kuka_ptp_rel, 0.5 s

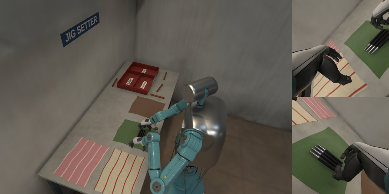R joints 35 11 -58 118 -3 -103 59, 419 -22 52, 0 0 -100, 100 -1 0, 15, tips 17 26 106, 17 68 108, 6 43 74. L joints 31 45 -38 142 24 -98 54, 400 193 112, 0 0 -100, -100 7 0, 69, tips 16 -5 124, 21 -90 125, 4 -88 125. Torso joints 295. Base. Camera 168 943 1292, 20 -73 -66, -95 -31 6

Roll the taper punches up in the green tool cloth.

R: PTP_REL {A1 -1.97, A2 6.30, A3 2.02, A4 7.98, A5 3.43, A6 0.15, A7 -3.30}
R: GRIP(18.0)
R: SET_thumb({thumb_x 0.8, thumb_y -1.2, thumb_z 0.0})
R: SET_index({index_x -0.3, index_y 1.1, index_z 0.1})
L: PTP_REL {A1 0.58, A2 -8.07, A3 -8.44, A4 -1.62, A5 -8.93, A6 -2.86, A7 0.65}
L: GRIP(50.1)
L: SET_thumb({thumb_x 0.0, thumb_y -6.4, thumb_z -0.3})
L: SET_index({index_x -0.1, index_y 9.0, index_z -0.2})
L: SET_middle({middle_x 0.1, middle_y 7.7, middle_z 0.0})
